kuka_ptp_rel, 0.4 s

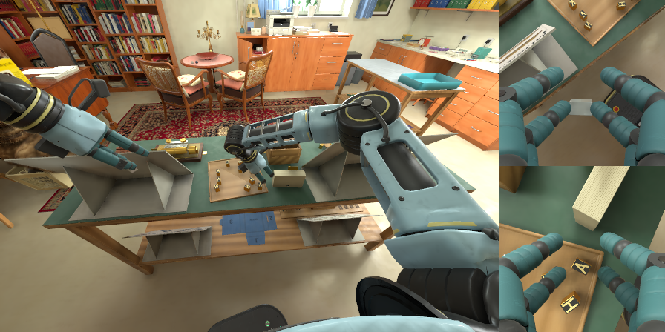R joints 104 23 -123 84 -93 86 48, 536 -214 89, 8 -47 -88, -98 -18 1, 32, tips 19 -24 131, 19 24 131, -19 24 131, -19 -24 131. L joints 127 56 -102 111 -66 73 -85, 473 138 330, 30 -36 -88, -77 -63 0, 32, tips 19 24 131, 19 -24 131, -19 -19 131, -19 16 130. Torso joints 666. Base. Head -18 45. Camera 133 -24 569, 68 -22 -70, -30 -95 0

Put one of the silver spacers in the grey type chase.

R: PTP_REL {A1 -3.43, A2 -3.04, A3 1.91, A4 -10.56, A5 6.23, A6 5.30, A7 10.84}
R: GRIP(32.5)
L: GRIP(32.4)
